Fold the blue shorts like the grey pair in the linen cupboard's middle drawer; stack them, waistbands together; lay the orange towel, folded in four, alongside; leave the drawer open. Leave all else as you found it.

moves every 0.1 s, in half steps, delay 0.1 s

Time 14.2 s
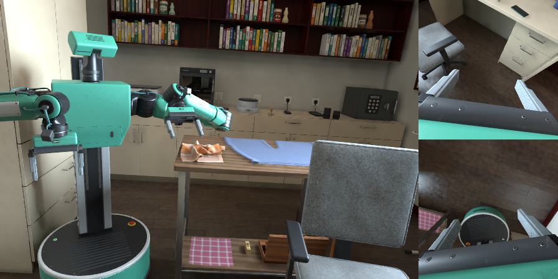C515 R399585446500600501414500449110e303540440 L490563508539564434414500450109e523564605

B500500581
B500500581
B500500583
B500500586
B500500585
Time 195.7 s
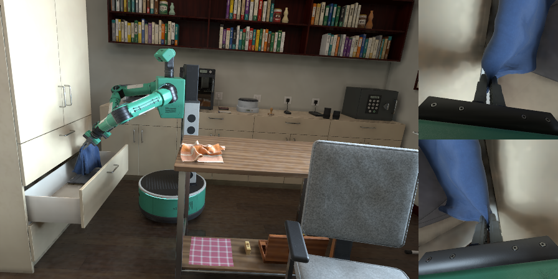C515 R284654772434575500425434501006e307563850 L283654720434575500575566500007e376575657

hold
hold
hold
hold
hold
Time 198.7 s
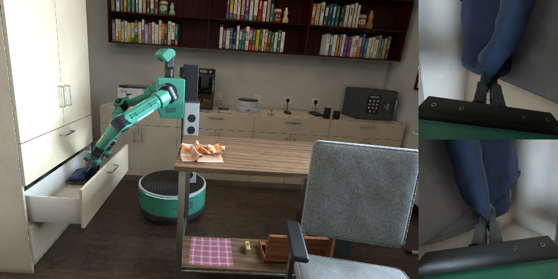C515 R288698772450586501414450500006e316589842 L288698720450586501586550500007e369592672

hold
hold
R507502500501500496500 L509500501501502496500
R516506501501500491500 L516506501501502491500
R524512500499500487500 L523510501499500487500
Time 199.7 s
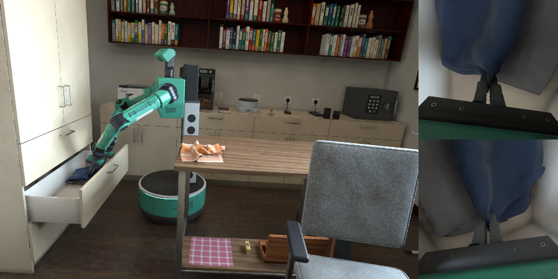C515 R297703772466594500406466500006e316591844 L297703720465594500594535499007e367589673

R533514501499500480500e504506498 L532516502499500480500
R533516501499500480500e504508493 L532516500499500480500
R529516500501500481500 L529514500501500481500
R525514502500500483500 L526512501500500483500
R520508499499500487500 L521508502499500487500
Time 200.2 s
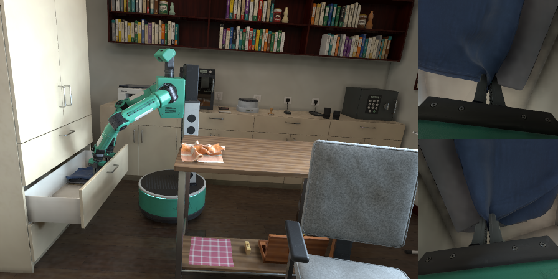C515 R305708772483598500402483500006e318593844 L305708720482598501598518500007e365589675

R514506500499500490500 L516506501499500490500
R509502501
hold
hold
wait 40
R504500501 L504498501499500497500
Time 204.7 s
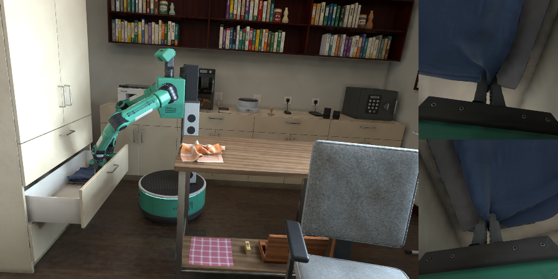C515 R307709772488599500401488500006e318594844 L307709720488599500599512500007e365590676

R513504499500500493500 L511504498500500493500
R521508497499500487500 L518510498501500488500
R523512498500500486500 L523512498500500486500
R522512500500500486500 L522510500499500487500
R519510501499500490500 L519508501499500490500
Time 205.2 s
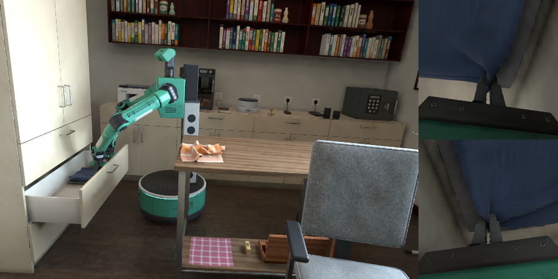C515 R311711772496600500400496501006e319596844 L311711720496600500600504500007e364591677

R516512501500500493500 L514508500500500493500e494504508
R513510502
hold
hold
R509508501499500497511 L504502501498500499511
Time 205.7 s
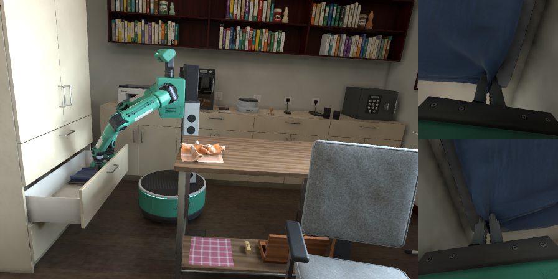C515 R312712772499600500400499501007e320598844 L312712720499600500600501500007e364591678

hold
L502500501
hold
hold
hold
R502500501501500498500 L503498499501500498500
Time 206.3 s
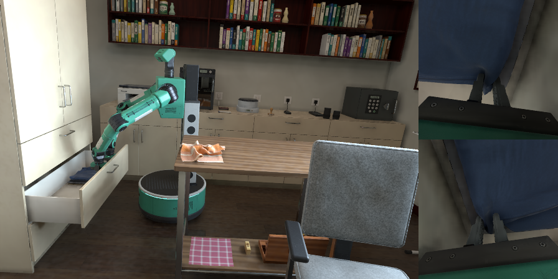C515 R313713772500600500400500501018e320598844 L313713720500600500600500500018e364592678

R509498501502500487500 L510498499500500486500
R518496502501500474500 L517496500501500474500
R525496502498500467500 L522494503500500468500
R528496502499500466500e512516493 L525496502500500468500
R529498500501500467500 L528496502500500468500
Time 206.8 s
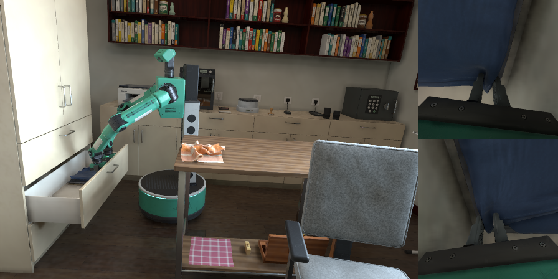C515 R317712772519598500402519501018e322600844 L316712720519598500598481500018e362593681

R527494499500500468504 L528494502500500468504
R522486500498500474500 L522484500501500474500
R512470501498500484510 L512468501500500483510
R500442500501500496500 L503442499499500494500e492464480
R493424500499500504500 L494424501499500504500e494446462
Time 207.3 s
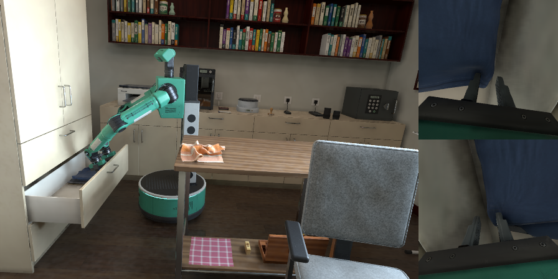C515 R322708772540592500408540501030e323603844 L321708720540592500592460500030e360595687

R493446503 L496444499
R501480503
R502498501 L500498500500500500500
hold
hold
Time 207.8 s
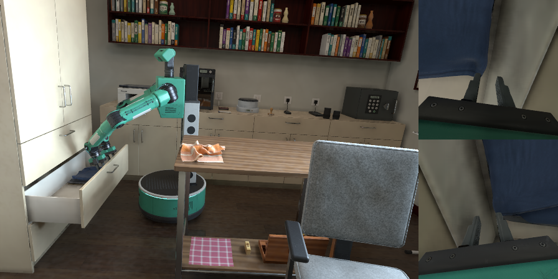C515 R321699772538593499407538501030e319597848 L320699720538593500593462500030e360587681

hold
hold
R501500498
hold
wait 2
R494476506500500507504 L494476498500500507504
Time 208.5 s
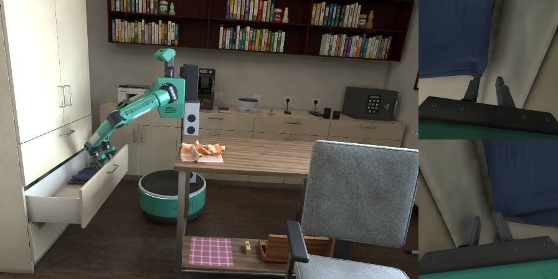C515 R321699771538592499408538501030e319597848 L320699720538593500593462500030e359587681

R484452509502500516509 L486452495500500514509
R477428509502500523500e468436526 L478426493500500522500
R473414511500500529506e464424529 L475412490501500527506
R474408509500500529500e469424528 L475408488502500530500e520432446
R479410510500500529506e475430522 L480412487500500529506e524436451
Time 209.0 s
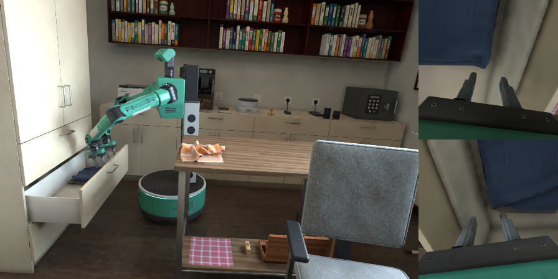C515 R316685773523597500403523501045e313584854 L316685718523597500597477500045e362577671

R484416506501502527500e482436517 L485418487498500528500e527446456
R489420502500506524500e485442512 L489420488499496526500e530452460
R496424502502516516500e489450509 L495424489500490514500
R502426501501528506503 L501428488501482503503
R506428499500536500500 L503430488500478500500
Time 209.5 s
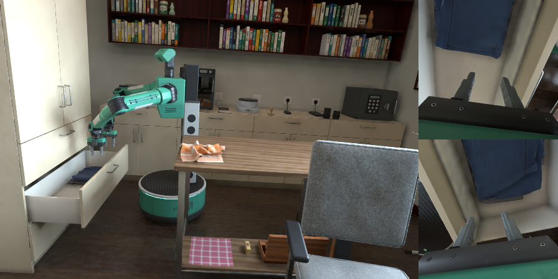C515 R312663775500600500400500507051e308567859 L312663714500600500600500503051e370561658

R508428498500538500500 L505432486500478500500
R513432499500536500500 L507434486500478500500
R515434496500536500503e497470505 L509436487500478500503
R519436493498536499500e497470501 L511440488500480500500
R522436493500536500500e497468498 L512442486501478498500
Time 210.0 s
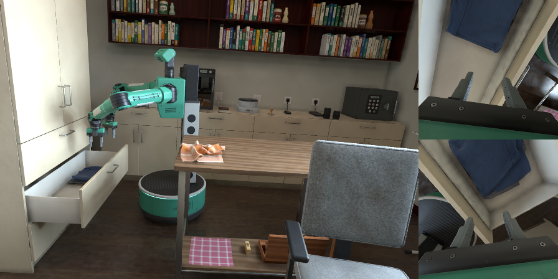C515 R314644774500600500408500540057e307558862 L313645711499600500597501524057e376553652

R524440492500536500500 L514444486501478498500
R526444491500536500503e499492497 L518448488500480500503e521472487
R527450489500534500500e498482492 L521454487498480499500
R528460490500528500500e498478484 L519460489498482499500
R524470492500522500500e499484487 L516472491500486500500
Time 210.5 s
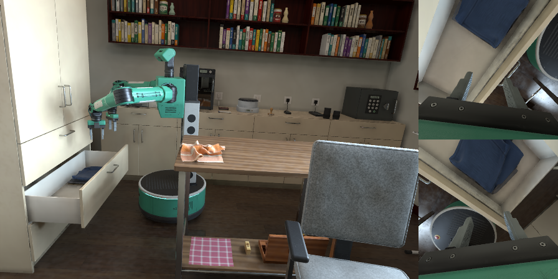C515 R321629771500600500427500568060e306552861 L317630707500600500590500543060e382545648

R518478495498516499500e499488494 L511480495500490500500
R508488498498508499500e501498496 L508490498
hold
R501498503500500500500
hold
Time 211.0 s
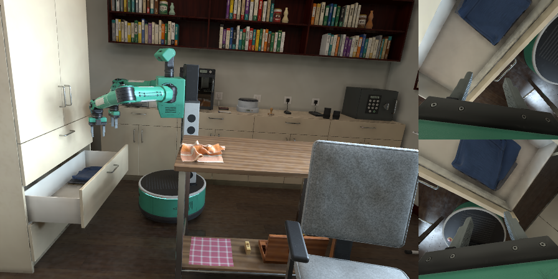C515 R324623770500600500436500577060e306549859 L319626705500600500587500550060e386543646

hold
R502498501
R502496501 L502494501
R502486501e499488497 L502484501e496490502
R502470501e498472499 L501470503e497476501
R502456501e500462500 L501456503e497464501
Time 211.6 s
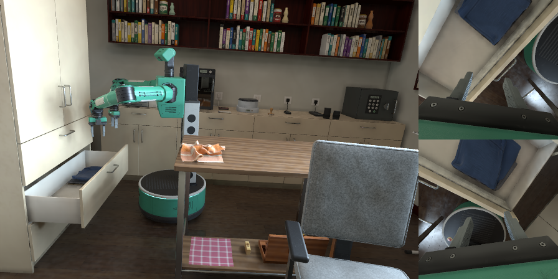C515 R324623770500600500436500577060e306548859 L319625705500600500587500549060e386542646

R502448504e500454500 L502446501e497454501
R501444503e500452500 L502444501e497450501
R501448503e500454500 L501448503e497454501
R502454501e500458500 L501454503e496458502
R502462501e499464497 L502462501e496464502
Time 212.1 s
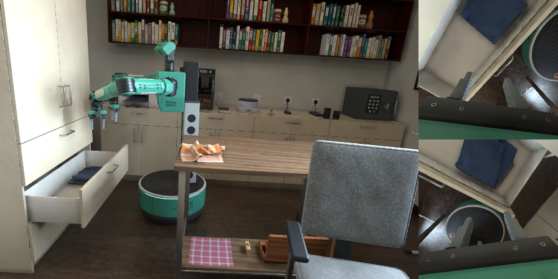C515 R324609770500600500436500577060e306535859 L319612705500600500587500549060e386530646

R502462501e501466498 L502462501e496464502
R501458503e500462500 L502458501e496462502
R501458503e500462500 L501456503e496460502
R502462501e500464500 L501460503e496464502
R503466502e501468498 L501464503e494468501
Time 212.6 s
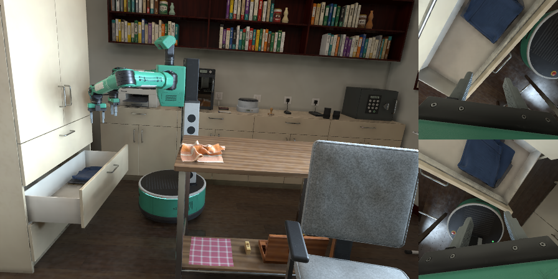C515 R324598770500600500436500577060e306524859 L319601705500600500587500549060e386519646

R501470503e499470497 L502470501e493466503
R501482503e498480499 L502482501e493476503
hold
hold
hold
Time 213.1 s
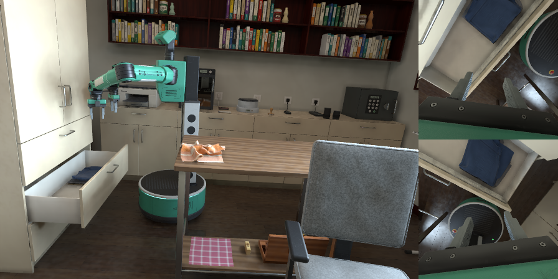C515 R324593770500600500436500577060e306518859 L319595705500600500587500549060e385512646

hold
hold
B499500503
B495502511
B490503522
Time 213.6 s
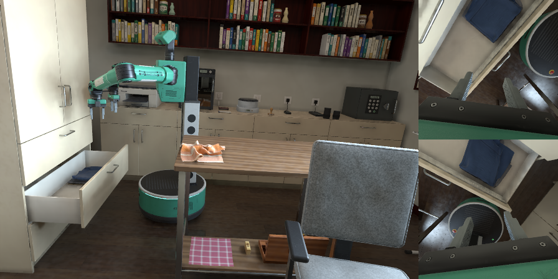C515 R324593769500600500435500576060e306518859 L320595704500600500587500550060e386512646

B485505534
B480506546
B476507555
B473508563
B470508570
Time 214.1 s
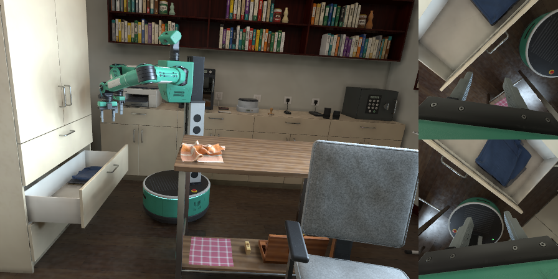C515 R341593751500600500424500565060e308517839 L347595686500600500577500563060e417512640

B468509574
B466509577
L502496504 B466509577
B467509576
B469508572
